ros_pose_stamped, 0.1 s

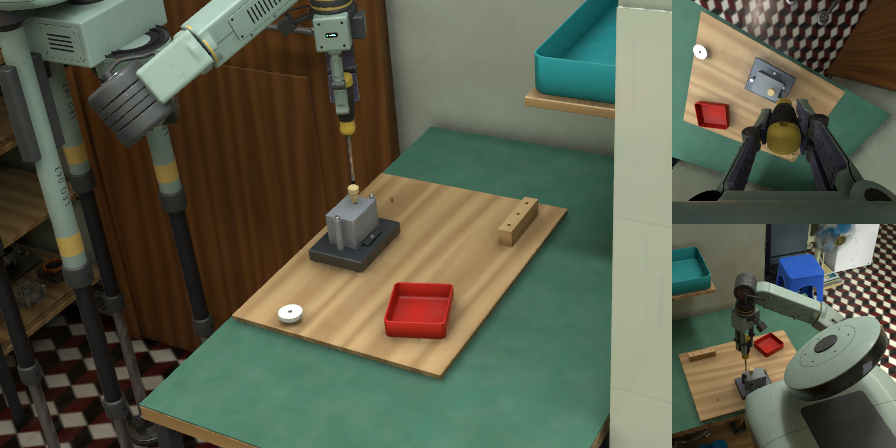R 611 39 266, 0 0 -100, -45 90 0, 31. Base. Camera 1503 -1283 1008, -49 70 -52, 85 52 -11
pose: {position: {x: 0.6113, y: 0.0389, z: 0.2656}, orientation: {x: 0.229, y: -0.973, z: 0.001, w: 0.001}}
gripper: {position: 0.0308}
base: {forward: 0.0000, left: 0.0000, turn_left: 0.000}

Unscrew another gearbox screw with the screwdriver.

pose: {position: {x: 0.6111, y: 0.0378, z: 0.2665}, orientation: {x: -0.014, y: -1.000, z: 0.001, w: 0.001}}
gripper: {position: 0.0000}
base: {forward: 0.0000, left: -0.0002, turn_left: 0.000}
